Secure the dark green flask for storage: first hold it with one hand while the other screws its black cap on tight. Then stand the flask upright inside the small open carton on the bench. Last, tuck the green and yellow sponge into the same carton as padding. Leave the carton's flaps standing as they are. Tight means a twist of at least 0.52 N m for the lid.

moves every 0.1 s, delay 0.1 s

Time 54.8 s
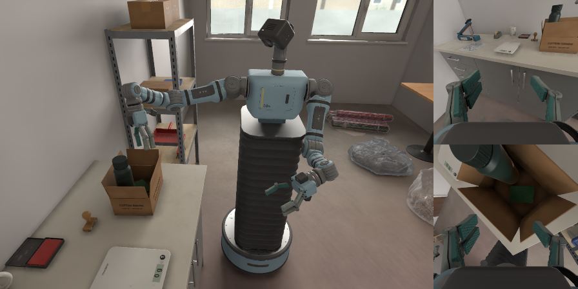C532 R420642477518593469439535571103e444615537 L549664417412530463464509593096e607661496

R505491504
hold
R501501500500500499500
hold
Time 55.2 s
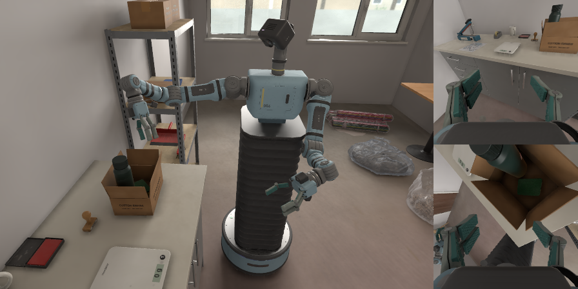C532 R423636479525590466441543569103e443612539 L549664417412530463463509593096e607661496

hold
hold
hold
hold
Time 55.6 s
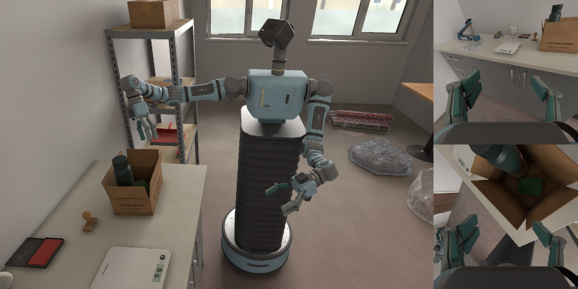C532 R423636479526590466442543569103e443612540 L549664417412530463463509593096e607661496

hold
hold
hold
hold
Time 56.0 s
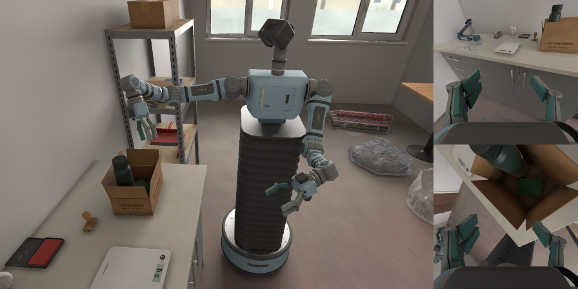C532 R423636479526590466442543569103e443612540 L549664417412530463463509593096e607661496

hold
hold
hold
hold
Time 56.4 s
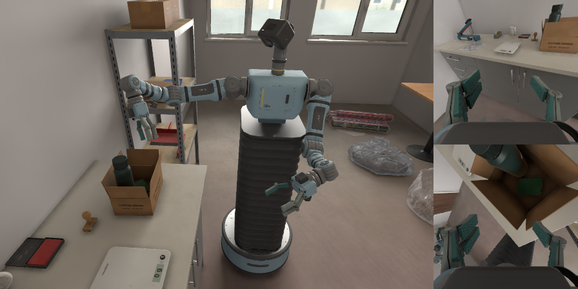C532 R423636479526590466442543569103e443612540 L549664417412530463463509593096e607661496

done
